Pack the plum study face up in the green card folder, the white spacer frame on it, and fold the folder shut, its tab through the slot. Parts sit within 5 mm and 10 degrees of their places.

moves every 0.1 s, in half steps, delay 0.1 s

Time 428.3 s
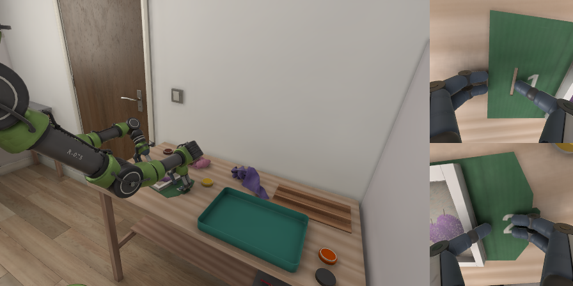C524 R467662475496600503580505440030t500476629i512523630m488523630e435597391 L414663515506600496580493440040t500529630i512472631m488472631e348606456

Rt500500501m500501502 L509502487t500501500
Ri500501502 Li500501501m500500501
R498512498
L504500494m500502500
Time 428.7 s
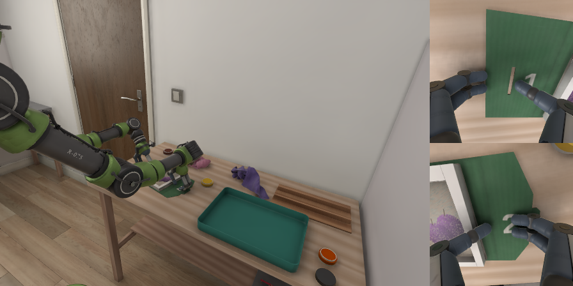C524 R467662475496600503580505440030t500476629i512523630m488523630e435597392 L414662514505600497580494440042t500530630i512470632m488470632e348606456

L504496494t500499500i500503500
Ri500500503 L504488494i500504499m500503499
Rm500501502 L504480494
L506472494i500505498m500504499
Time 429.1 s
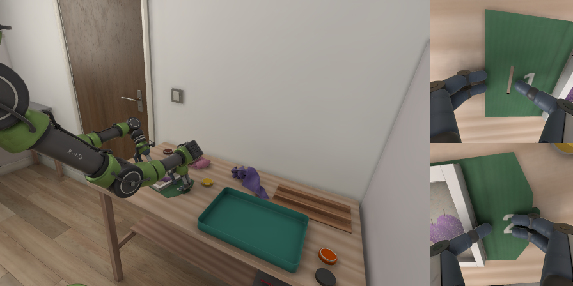C524 R467662475496600503580505440030t500476630i512523630m488523630e435597392 L414662514505600496580493440042t500529630i512469632m488469632e348606456

L506466494m500505498
Ri500501502 L509462491i500506497
R498512496500500502500 L511458489500502500500m500506498
L517454487i500507497m500506498
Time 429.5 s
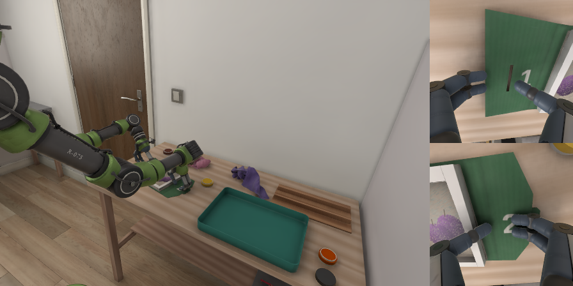C524 R467662475497600503580504440030t500476630i512523631m488523631e435597392 L415657514505600496580493440042t500529630i512470632m488470632e348606456

L521448482i500507497m500506498
Rt500499500 L528444478m500506498
L536442471i500507497m500506498
L541444465m500506498
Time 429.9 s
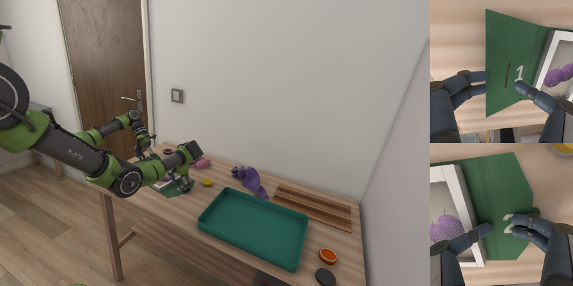C524 R467662475497600503580504440030t500476630i512523631m488523631e435597391 L417648512505600497579494440041t500529630i512471631m488471630e349605456

Rt500499500m500500502 L549450460i500507498
L553456456
L557464454m500504500
L561474451i500503500m500502501
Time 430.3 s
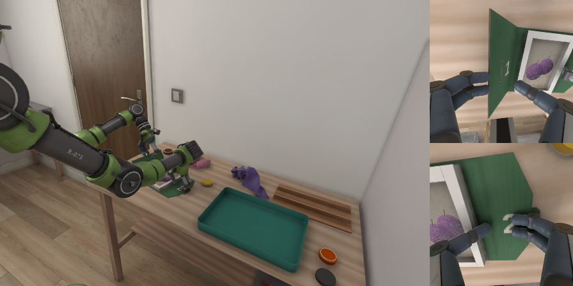C524 R467662475497600503580504440031t500475630i512523630m488523630e435597392 L425640506505600497579494439037t500529630i512475628m488475628e353605455

L562484449i500502501m500500502
L562492449i500500502
L562500449i500499502m500497503
L560510449i500498502m500496503
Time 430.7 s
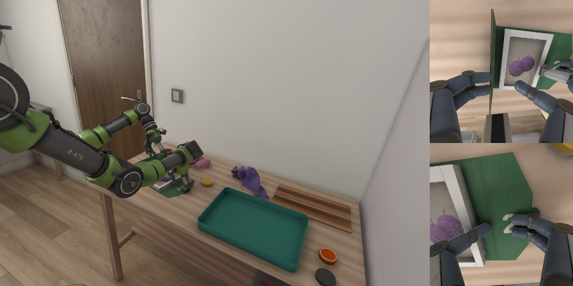C524 R467662475497600503580505440031t500475630i512523630m488523630e435597392 L436637498505600497579494439035t500529630i512477629m488477629e358603453

Rt500501500 L559520451i500497502m500495503
Rm500501502 L543512463498500498500i500496502
L517492483496500496500i500496502m500494503
L483474515493500490500i500496501m500496501
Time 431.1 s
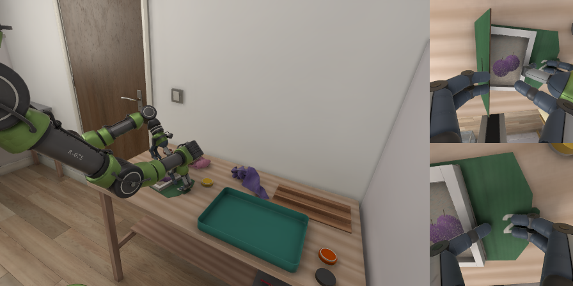C524 R467662475497600503580505440030t500476630i512523630m488523630e435597391 L443639492505600496579493439038t500529630i512475630m488473631e361602451

Ri500502503 L449466546487500483500i500496501m500499499
L425472572482500477500i500499500
Rm500502502 L410484589480500473500m500501499
L405500597480500475500i500501499
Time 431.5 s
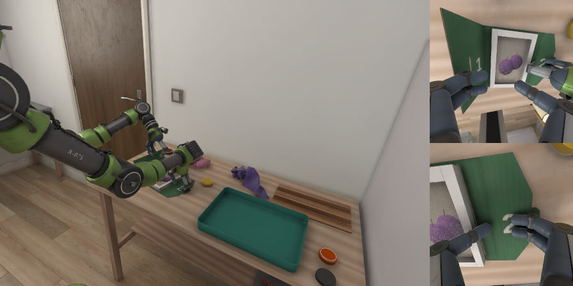C524 R467662475497600503580505440030t500476630i512523630m488523631e435597391 L436634499514598489578482440040t500529630i512471631m488471631e358603454

L405512599482500477500
L409526599487500481500
L413542595489500485500
L422560586493500490500
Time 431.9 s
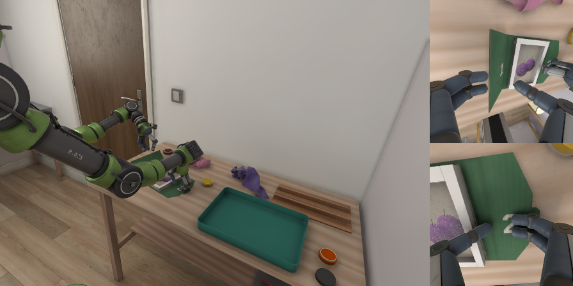C524 R467662475497600503580504440030t500476630i512523631m488523631e435597391 L421636515526594480575467443040t500529630i512472630m488472631e350602462

L437574573496500494500
Ri500502502 L460576551
L484568527
L499550510
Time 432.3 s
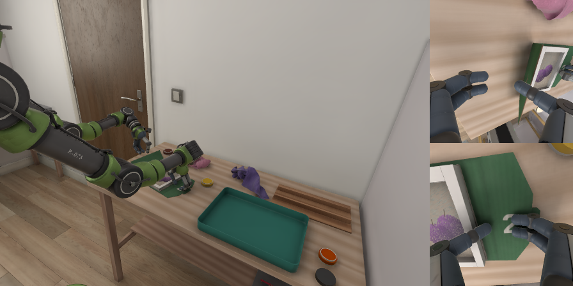C524 R467662475497600503580504440030t500476630i512523631m488523631e435597391 L412647526530593477573462444040t500529630i512472630m488472631e346598470

R496512496 L504530502
hold
hold
Ri500502503
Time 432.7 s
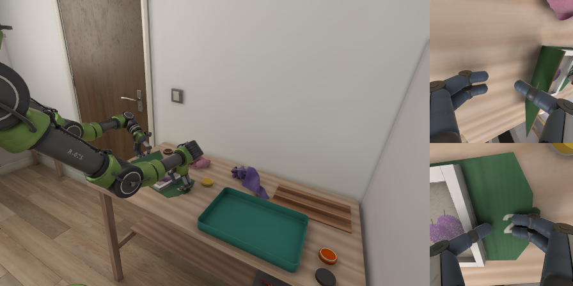C524 R467662475497600503580504440030t500476630i512523630m488523630e435597391 L412653527530593477574463444040t500529630i512472630m488472631e346597472

L500498498
L502498498
L511494491
L523490482
L540482467
L553480456498500498500
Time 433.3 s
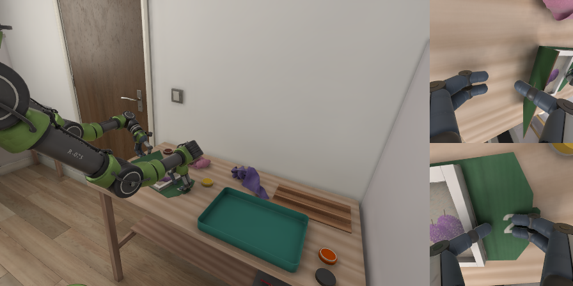C524 R467662475497600503580504440030t500476630i512523631m488524631e435597391 L414652525530593477574463443040t500529630i512472630m488472631e347597471

L564484449496500494500
L568496447493500492500t500500499
Rm500500502 L564514449493500490500
L559528453493500490500t500501499
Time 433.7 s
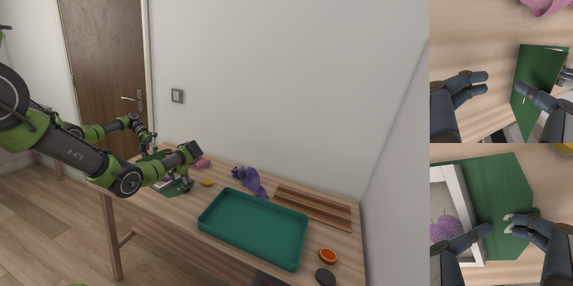C524 R467662475497600503580504440030t500476630i512523631m488523631e435597392 L424650518532591475573460444040t500529630i512472630m488472631e350599467

L549540460493500490500t500501500
L543542465
L536540471
L532534476
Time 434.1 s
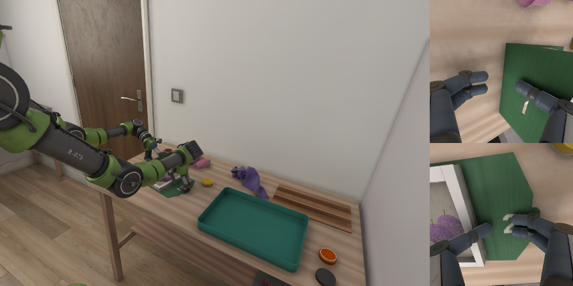C524 R467662475497600503580504440030t500476630i512523631m488523631e435597391 L432656511536589472571454446040t500529629i512472630m488472631e353599465

L528526478504500504500
L525520480506500506500
L521512482t500500501
L519510483502500504500
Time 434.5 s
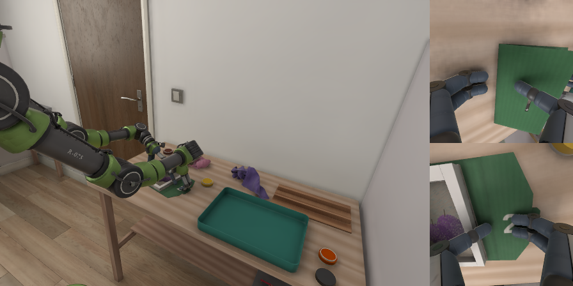C524 R467662475497600503580504440030t500476629i512523631m488523631e435597392 L437659508535590474571457445039t500528629i512472630m488472631e355598465

L519510483t500502502
L519510483t500504502m500501500
Rt500497501i500502502 L521510480t500505503
Rt500496501 L521510480t500507504
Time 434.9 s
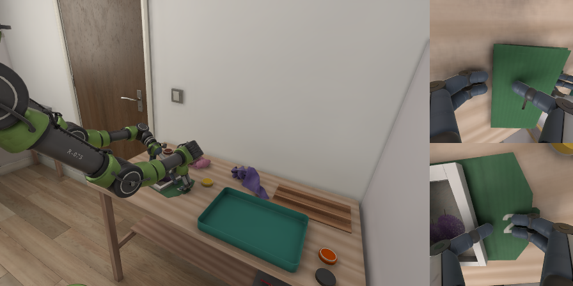C524 R467662475497600503580505440027t500479628i512523631m488523631e435597392 L439660507534591474572458445035t500524627i512472630m488471631e356598464

Rt500495502 L517508483t500508504
Rt500494502 L511504487t500509504
Rt500493503m500502502 L505500490498500498500t500510504
Rt500492503 L505494492t500509504
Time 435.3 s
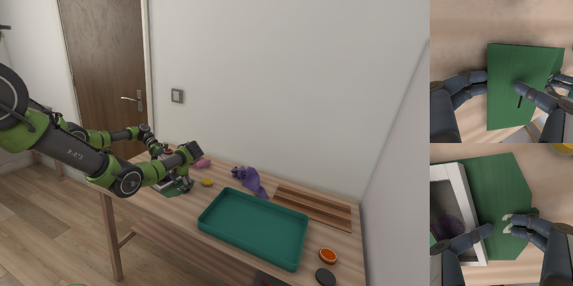C524 R467662475496600503580505440025t500480628i512522631m488522631e435597391 L441659505534590474572457445041t500529629i512471630m488471631e357598463

Rt500491503i500504502m500503502 L503492492t500507504
Rt500491503 L505490492500500502500t500502501i500501500
Rt500493503m500503502 L505490492502500504500t500492497i500504499m500505499
Rt500496502 L505492492507500508500t500484493i500509498m500509497
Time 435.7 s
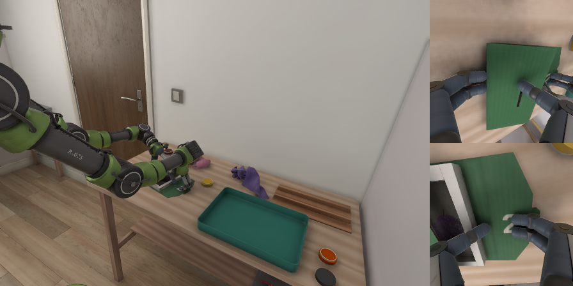C524 R467662475496600503580505440033t500473630i512523631m488523631e435597391 L442658505535590474571456445047t500534632i512470631m488470631e357598462

Rt500499500i500501501m500501501 L507496491509500511500t500479489i500513495m500514495
Rt500504498i500498499m500498499 L509498489511500515500t500487493i500510496m500511496
Rt500507497i500495499m500495499 Lt500495498i500508498m500508498
Rt500507497i500495499m500495499 Lt500514507i500493503m500493503
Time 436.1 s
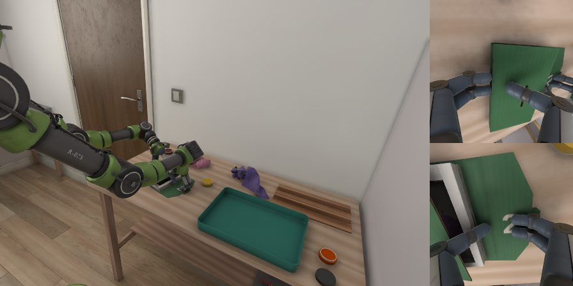C524 R467662475496600503580505440029t500476628i512522629m488522629e435597391 L443658504528593478574464443019t500515622i512479627m488479628e358599461

Rt500505498 Li500491504m500491504
Ri500498500m500498500 Li500490504m500490503
Rt500500501i500500501m500501501 Li500494502
Rt500499502i500502502
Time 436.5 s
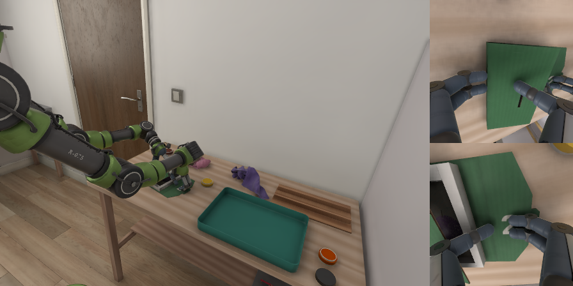C524 R467663475496600503580505440021t500480627i512519628m488519628e435597391 L443658503527594479575466443041t500528629i512470632m488470631e359599460

Rt500495503i500505503m500505503 Li500499500m500501500
Ri500505503m500505503 Li500503499m500503499
Rt500494502i500506503m500506503 L498500500
Rt500495502i500505503 Li500504499m500503499
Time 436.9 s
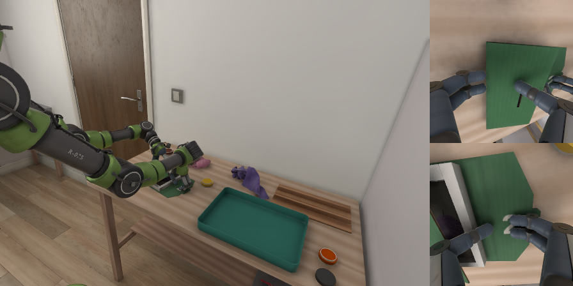C524 R467662476496600503580505440026t500478628i512521629m488521629e435597391 L443658503527594479575465443042t500529629i512469631m488470631e358599460

Ri500505503m500505503 Lm500503499
Rt500496503i500505504m500505504
Ri500505504m500505504 Li500502499m500503499
Rm500506503 Li500502499
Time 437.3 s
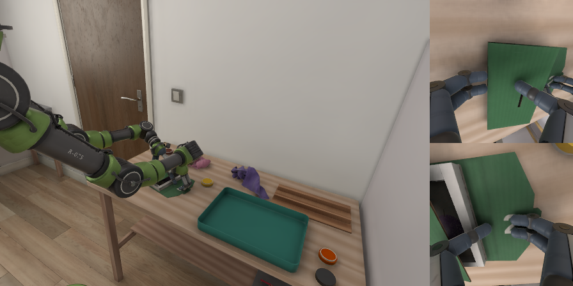C524 R467662476496600503580505440029t500476629i512522630m488522630e435597392 L443658504527594479575465443041t500529629i512471631m488472630e358599460

Ri500505503m500506503 Li500502499m500502500
Ri500506503 L502502498502500502500
L504506496504500506500
L506510496
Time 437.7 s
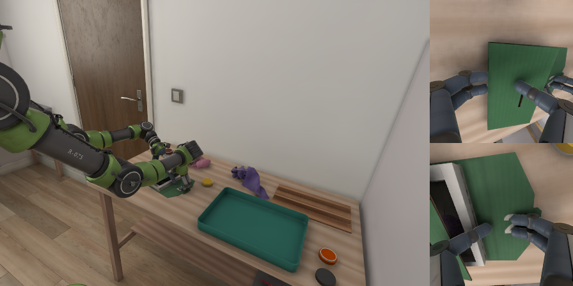C524 R467662476496600503580505440030t500476630i512522630m488522630e435597392 L443658504527594479575466443040t500529629i512472630m488472630e358599460

L504514496502500502500
L502516496498500496500
Rt500497501m500506503 L500518496496500494500
R500504494i500506503 L500516496496500494500
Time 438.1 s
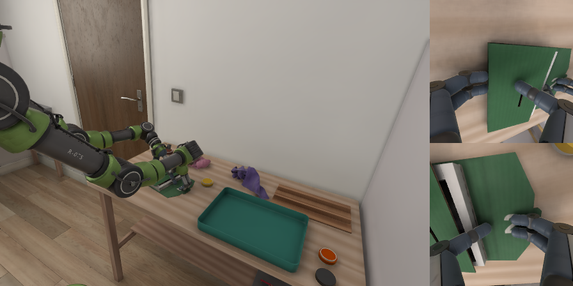C524 R467662476496600503580505440030t500476630i512522630m488523630e435597392 L443660503526594480575467443039t500529629i512472630m488473630e359599460

R500492494
R509482485i500506503 L500510498498500498500m500500501
R528478472502500502500 Li500500501
R543484461t500501499i500501500m500499500 Lt500499501
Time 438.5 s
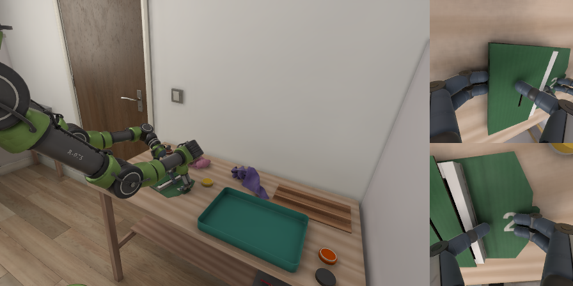C524 R467661475496600503580505440037t500473631i512527633m488527633e435597391 L443660503529593478574464443040t500530629i512473630m488473630e359599461

R549496458t500502499i500496498m500496498
R541510465500500502500t500503499m500495498 L500508496
R526518478i500496498 Lm500499501
R511520489m500498499
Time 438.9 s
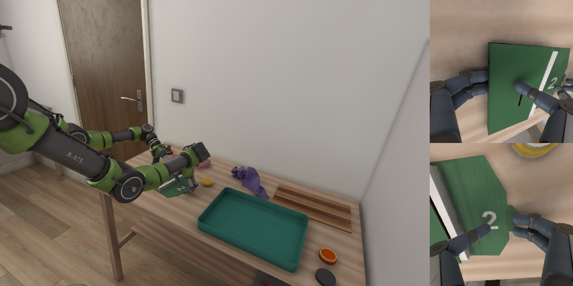C524 R474660469495600504580506440032t500475630i512525631m488524631e438598388 L443660503529593478574464443040t500530629i512472630m488473631e359598461

R504516496 Lt500498501i500500501m500499500
R500510498
hold
hold
R498506504502500502500
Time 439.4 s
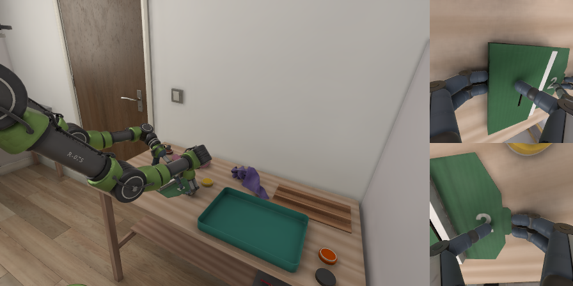C524 R475662468495600504580507440030t500476629i512523631m488523631e439598388 L443660503529593478574463443040t500529630i512472631m488472631e359598461

R497504508502500504500i500499500
R493504511t500499501
R491504509
R488504507500500500500 Li500500499
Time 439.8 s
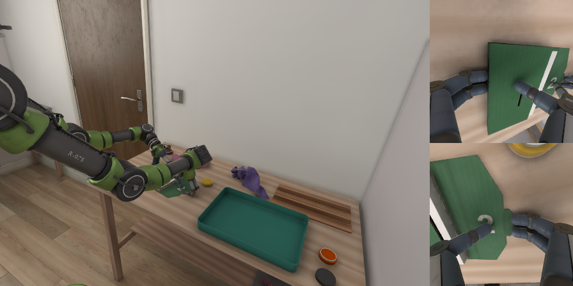C524 R475662469493600505579508440031t500476629i512524630m488524630e439597388 L444660503529593478574463443040t500529630i512472631m488472631e359598461

R490504507500500498500
R490504505496500494500
R492502505493500490500i500497500m500497500
R492502505491498489500i500496500 Li500501500
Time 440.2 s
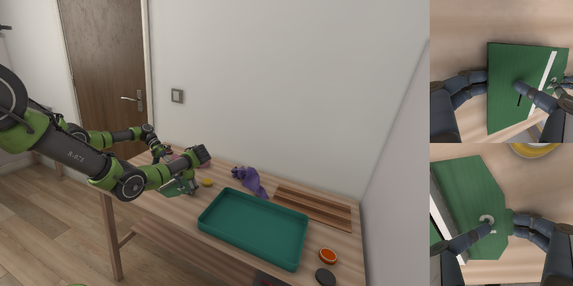C524 R475662469495600504579506440032t500476630i512525631m488525631e439597389 L444660503529593478574463443040t500528629i512471630m488471631e359598461

R492500503491498489500m500496499 Lm500501500
R492500503491498487500i500495499m500495499 Lt500500501
R492500503491500487500t500498501i500494498m500494498
R490500505491500489500
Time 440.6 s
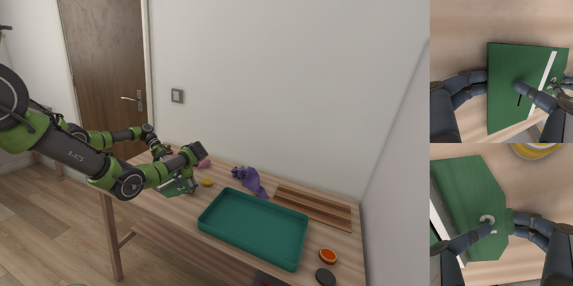C524 R474662470502600499580498440032t500477629i512526632m488526632e437597390 L444660503529593478574463443040t500528629i512471630m488472631e359598461

R490500505491500491500i500493497m500493497 Li500502500
R488500507493500492500t500497501
R488500507t500497502i500492497 Lt500501501
R486500507i500492497m500492497
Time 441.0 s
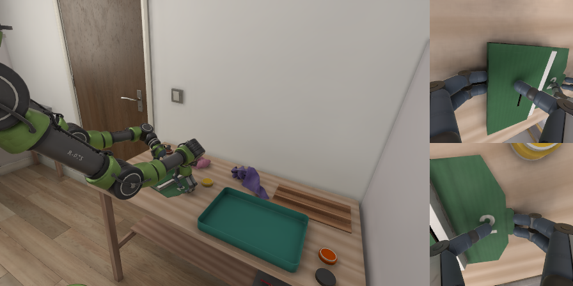C524 R474661470507600495579492440032t500477629i512525632m488525632e435597391 L443660504529593478574463443040t500528629i512471631m488471631e359598461

R487500509t500497502i500491496 Lm500502500
R485500509502498504500t500497502m500491496
R483500511507498510500
R483500511511498515500i500490496 Li500503500
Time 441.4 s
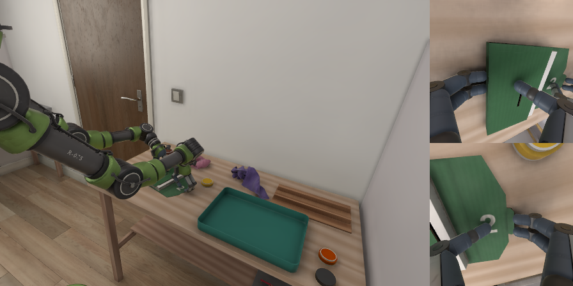C524 R473661471506600496579492440034t500474631i512526631m488525631e435597391 L443660504529593478574464443041t500528629i512471631m488471631e359598461

R481502511516500521500t500500499m500490496 Lt500502501m500503500
R483506509516500521500t500502499i500489497 Li500504500m500504500
R490508505513500517500i500494499
R496504500509500511500i500499501m500499501 Li500503500
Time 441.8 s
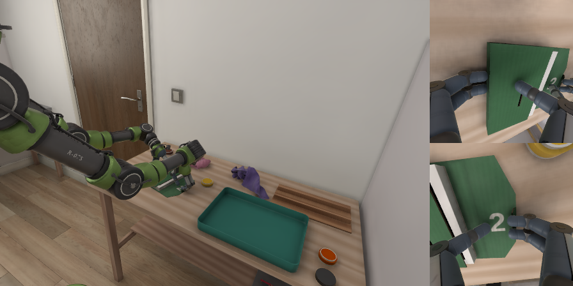C524 R470661472497600502580504440024t500475630i512516627m488517627e436597390 L443660504529593478574464443041t500530629i512472631m488472631e359598461

Ri500502501m500501501
R502490496500500500500i500503502m500503502
R506482494496500496500i500505502m500504502 Lt500499501
R513480487i500505503m500505503
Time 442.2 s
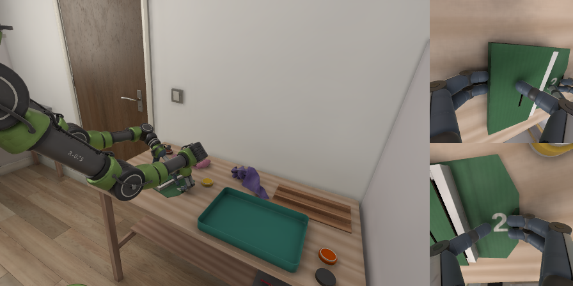C524 R471661472494600505580508440024t500476630i512517628m488517628e437598389 L443660504529593478574464443040t500531630i512473631m488473631e359598461

R521484482i500505502m500504502 Li500501500m500501500
R523494482m500503501 Lt500498501
R521504482502500502500
hold
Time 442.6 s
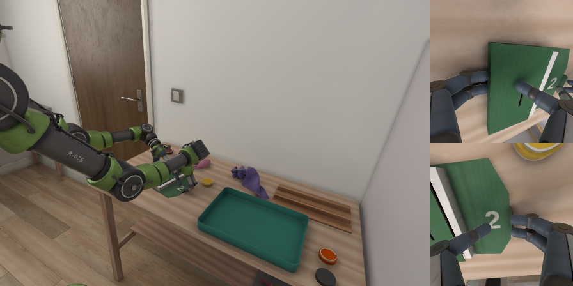C524 R474658470496600503580506440029t500476630i512522631m488522630e437598389 L443660504529593478574464443040t500530630i512473631m488473631e359598461

R508506493i500501500m500501500 Lt500498501m500501500
Lt500497500i500501499m500501500
Li500500499m500500499
R500498498
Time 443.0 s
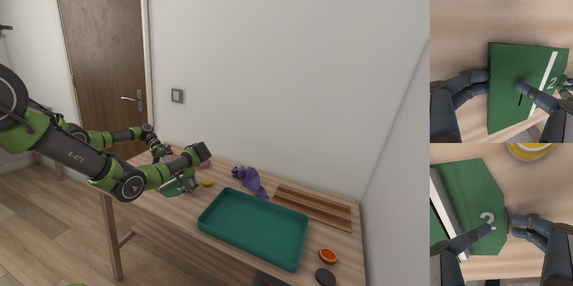C524 R475659469495600504580507440030t500476630i512523631m488523631e438598388 L443660504529593478574463443040t500530630i512473631m488473631e359598461

hold
Lt500497500
Lm500501500
R496506500t500495500i500505500m500505500 Li500501500
R492516505502500502500 Lm500501501
R489520509502500504500
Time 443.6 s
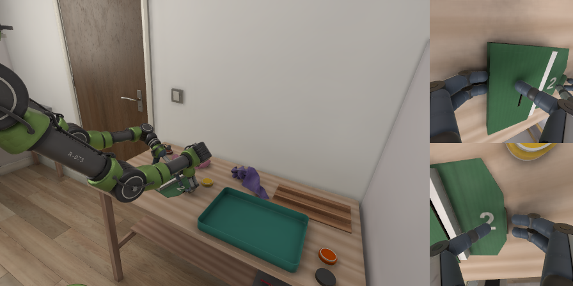C524 R475660469495600504579507440034t500474630i512525631m488525631e438598388 L444660503529593478574463443040t500529630i512472630m488472630e359598461

R487516509
R485508509 Lt500497500
R485504509
R485502509
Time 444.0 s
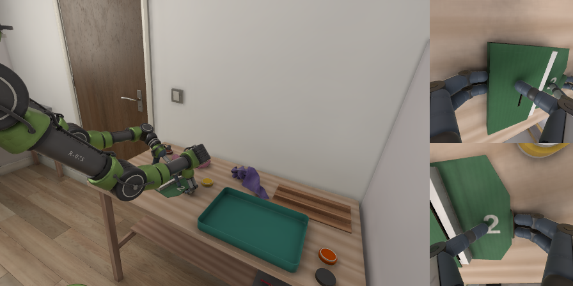C524 R473662471493600505579508440040t500471630i512528630m488528631e438597389 L444660503529593478574463443040t500529630i512472630m488472631e359598461

R486502507
R488502505 Li500501501
R492500503 Lt500497500
R494498502
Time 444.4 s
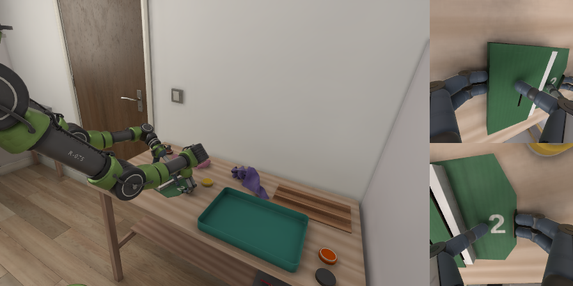C524 R471662472493600505579508440041t500471630i512529630m488529631e437597389 L444660503529593478574463443040t500529630i512472631m488472631e359598461

R494494500498500498500 Lm500501500
R494488500m500498500
R496482500i500497500
R496478502m500497499 Li500502500
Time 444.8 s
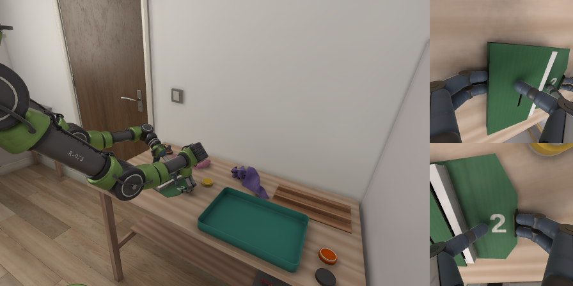C524 R471661472494600504579507440042t500471630i512530631m488530631e437597390 L444660503529593478574464443040t500529629i512472631m488472631e359598461

R494474502i500496499m500496499
R492472505
R488466507i500495499 Li500501499m500501499
R483462511m500495499
